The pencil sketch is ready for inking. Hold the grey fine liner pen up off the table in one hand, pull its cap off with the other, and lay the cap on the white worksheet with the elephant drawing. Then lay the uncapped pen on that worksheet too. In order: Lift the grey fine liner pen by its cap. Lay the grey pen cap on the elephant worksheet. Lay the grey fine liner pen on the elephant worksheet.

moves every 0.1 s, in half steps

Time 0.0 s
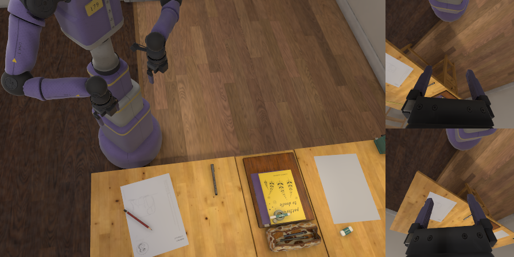C564 R438724365500600500559500580068e382673365 L479723411500600500559500580068e490677466

R499498502500500500476 L499498502500500500482
R503490499498496499500 L503494499498496503500
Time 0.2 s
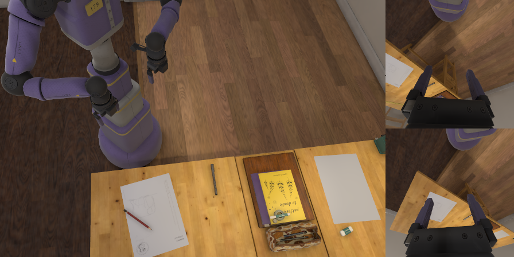C564 R438723364500600500559500581067e382673365 L479722411500600500559500581064e490677466

R507478492494490499500 L508486493494490506500
R516458479490480497500 L517470482489480515500
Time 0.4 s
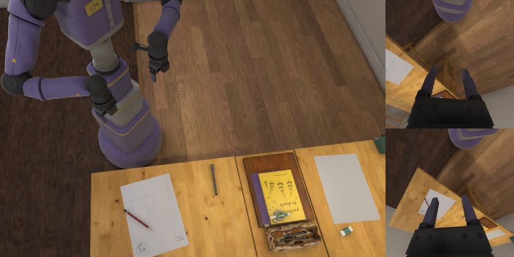C564 R439720363501600497555502584044e382672364 L480720409496600498555504584050e490676466

R526436466485468494500 L529454468484468523500
R534418457481460494500 L537442459479460529500
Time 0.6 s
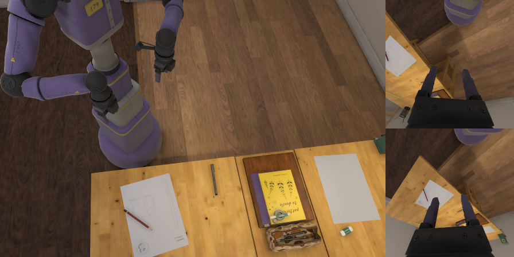C564 R442713358504600492543506590044e384670362 L484715405487599490542515590050e491675466

R536410453479456493500 L537438454478456531500
R537408452479454493500 L540434454477456533500
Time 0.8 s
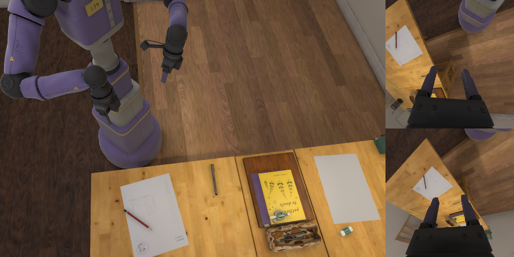C564 R446703353509598485528512595044e386666358 L489708400478595479524526594050e492674465

R537406452477454492500 L541432452477456533500
R537406452477454492500 L543434453477456533500
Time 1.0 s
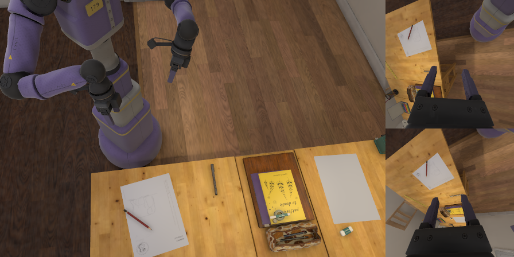C564 R451692347515597479511520597044e389662356 L494700394470589467504536593050e493672463

R538406453477454492500 L543434453477454533500
R538406453477454492500 L543434453478454531500
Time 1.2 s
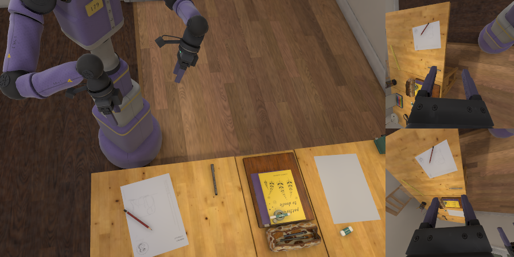C564 R455682342522594474495527596044e391659353 L498693388466582454483543589050e494671461

R538404453476454493500 L545432452476454530500
R538404453473456499500 L545432452475454532500
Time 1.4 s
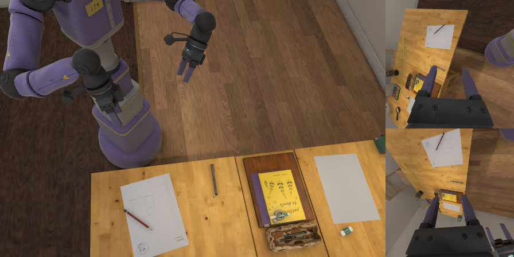C564 R459672336528591470479536591044e394655351 L504686383466573441463547580050e494669459

R537406452470460504500 L544430454477456533500
R537406452467464506500 L546432455478456531500
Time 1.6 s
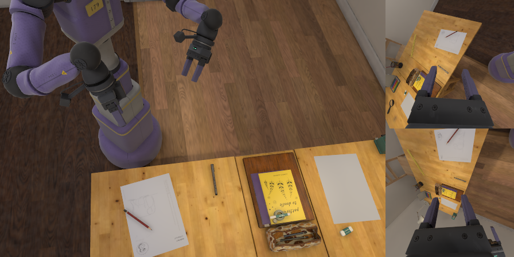C564 R463662330531588465465545582044e399650350 L509678377468564430444547568050e495668456

R537404452464464507500 L548432456478454531500
R536404453463464509500 L548430456476454530500
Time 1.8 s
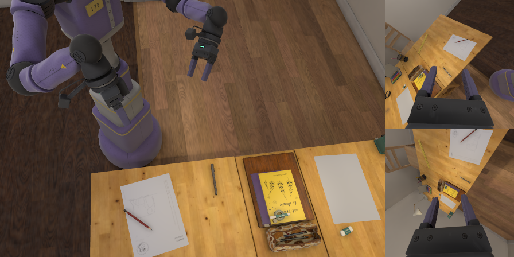C564 R467654326532585459456552574044e405645349 L513673373472556422432545558050e495666453

R536404453463466509500 L548430456475454532500
R536404453462466511500 L548432456477454533500
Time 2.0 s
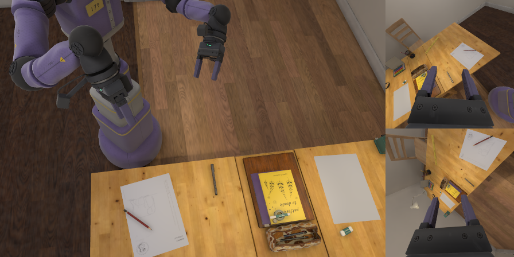C564 R471642319536580451443560556044e409640349 L520664367482544412415538536050e495664450

R536402453460466510500 L550432457478454531500
R536404453461466508500 L551432458478452531500
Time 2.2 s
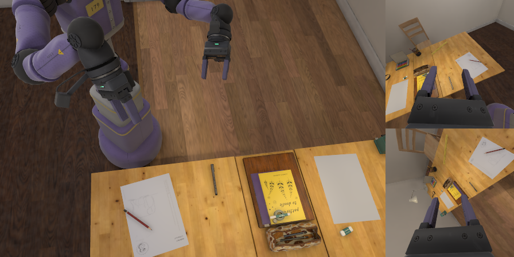C564 R476631313539574446434564539044e414634349 L526656361492535407406529518050e494661446

R535406455463466509500 L551430458477452533500
R530420464468472507500 L549432461478454531500
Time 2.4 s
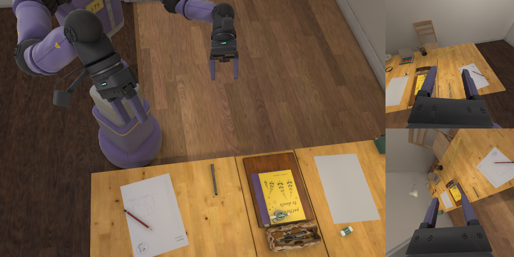C564 R479622308544569442427565523044e417627351 L532649356505526404401517500050e494657442

R521442475476480505500 L547438465479456529500
R511466488485488503500 L536450472483464522500
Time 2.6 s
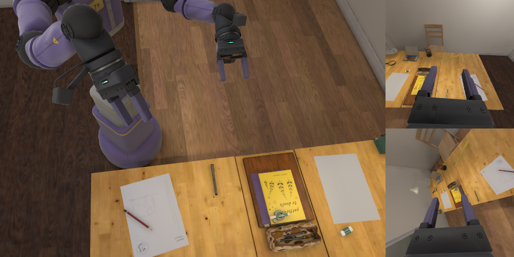C564 R481617305546566440425565513044e420622353 L537643352517521404401506484050e493653438

R504484498 L522464485488476514500
R500494504497498498500 L509478496493486508500
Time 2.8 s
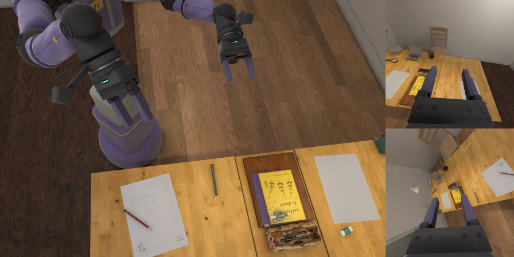C564 R482615305547565440425565511044e421621353 L540639350523518404403500477050e492649436

hold
hold
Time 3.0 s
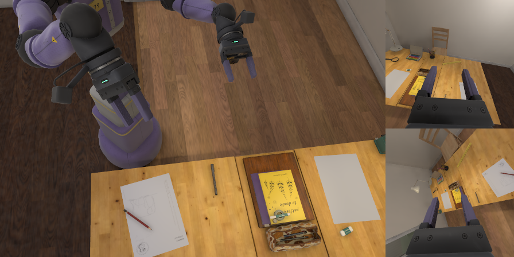C564 R482615305548564440425565511044e421622353 L540639350524518405403500475050e492648435

hold
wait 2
R498500508
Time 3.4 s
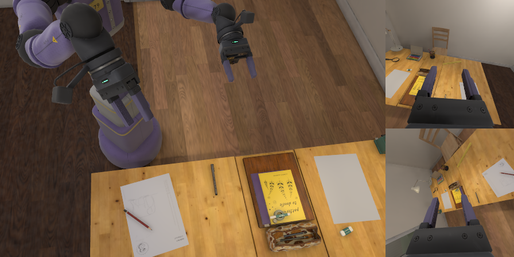C564 R482616305548564440425566511044e421622353 L540639350524518405403500475050e492649435

R496498511
hold
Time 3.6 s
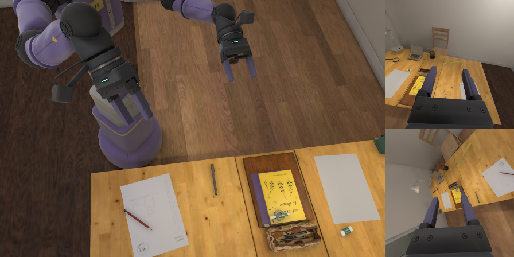C564 R482616305547564440425566511044e420622353 L540639350524518405403500475050e492649435

hold
hold
R499500506 L496500507
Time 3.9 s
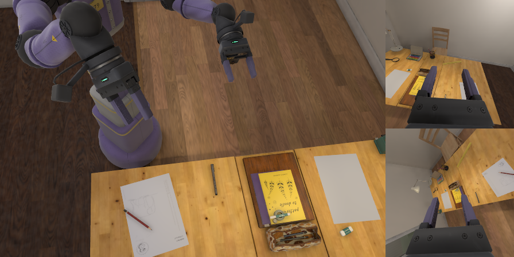C564 R482615306548564440425566511044e420622353 L540639350524518405403500475050e492649435

R499504506 L496504507
R497512505e510510503 L496510507e500504496
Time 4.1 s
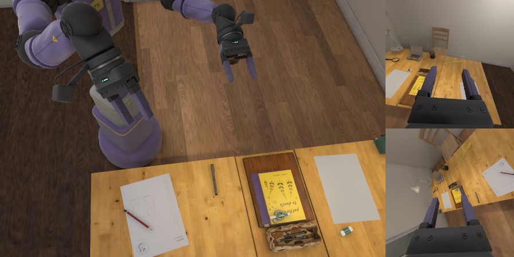C564 R482616306548564440425566511044e420622353 L540640350524518405403500475050e492649435

R497518505e511520504 L496516507e498514495
R499524506e513526505 L494522506e497520494
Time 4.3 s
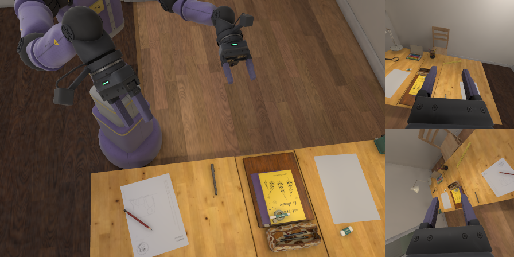C564 R482618305547564440425565511044e421625353 L540642350524518405403500475050e492651435

R499530506e512530502 L493528508e497526494
R499536506e511536501 L495536509e498532495
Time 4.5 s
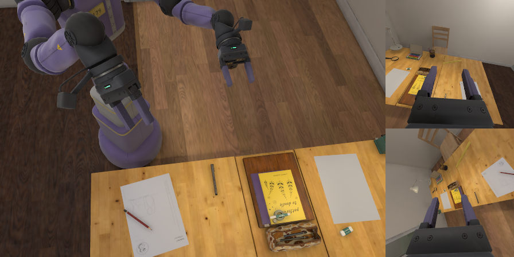C564 R482622306547564440425565511044e421628353 L540645350524518405403500475050e492655435

R497542505e511542501 L496540507e498536495
R497548505e509548500 L494548506e497542494
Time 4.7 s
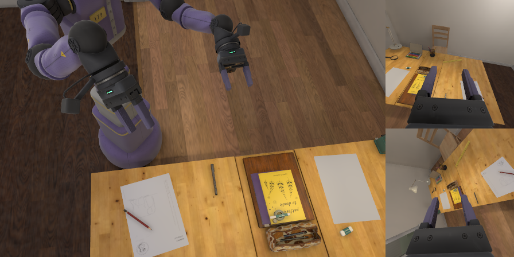C564 R482626306548564440425566511044e421633353 L540650350524518405403500475050e492660434

R499552506e507550499 L494552506e497544494
R499548506500500500500e507546499 L496548507e498542495
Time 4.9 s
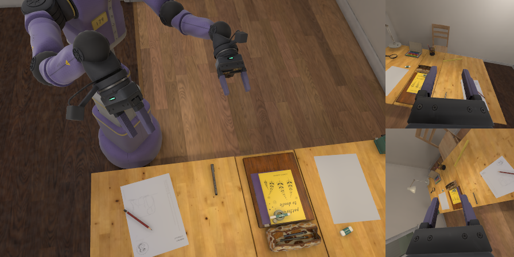C564 R482631306547564440425565511044e421639352 L540654349524518405403500475050e491666434

R497544505e509544500 L496542507e500540496
R497540505e511542501 L496540507e501538494
